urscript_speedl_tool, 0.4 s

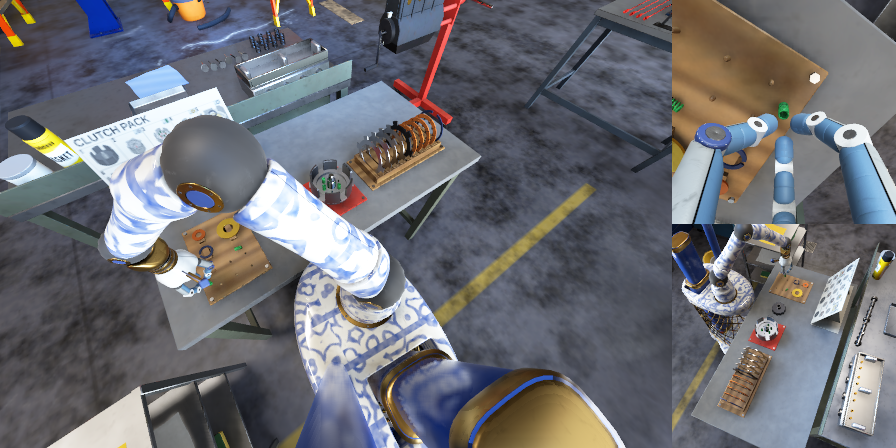R -380 627 158, -1 100 0, -83 -1 -56, 15, tips 0 -15 147, 13 8 147, -13 8 147. Base. Camera 689, 0 88 47, 100 0 0

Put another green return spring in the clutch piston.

speedl(in_tool([0.001, -0.004, 0.064, -0.01, 0.02, 0.00]), a=5)
rq_move(219)
set_thumb([0.000, -0.004, 0.000])
set_index([0.004, 0.003, 0.002])
set_middle([-0.004, 0.001, 0.000])
set_base([0.000, 0.000, 0.000])
